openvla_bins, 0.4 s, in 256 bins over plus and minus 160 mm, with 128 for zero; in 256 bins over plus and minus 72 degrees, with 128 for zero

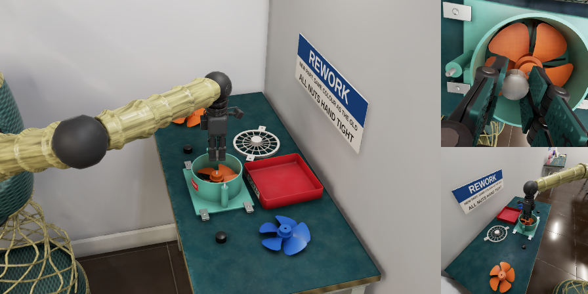R -12 16 1534, 0 82 58, 10 57 -81, 26. Camera 1025, 0 -82 -58

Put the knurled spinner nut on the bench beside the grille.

124 82 184 128 151 145 50
